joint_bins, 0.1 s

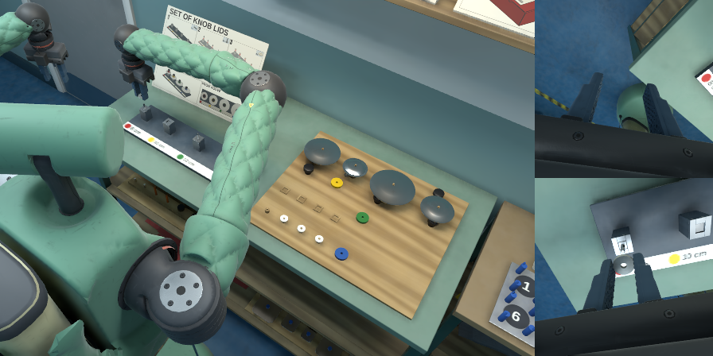R joints 98 -16 -96 77 100 -83 93, 598 448 125, -1 0 -100, 0 -100 0, 23. L joints 106 105 -93 123 93 -103 47, 450 663 183, 0 0 -100, 48 -88 0, 48. Torso joints 590. Base. Camera -149 -531 1124, 54 34 -77, 57 -82 4

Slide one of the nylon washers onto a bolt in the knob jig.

127 128 127 128 127 129 128 0 128 128 128 128 128 128 128 112 128 128 128 128
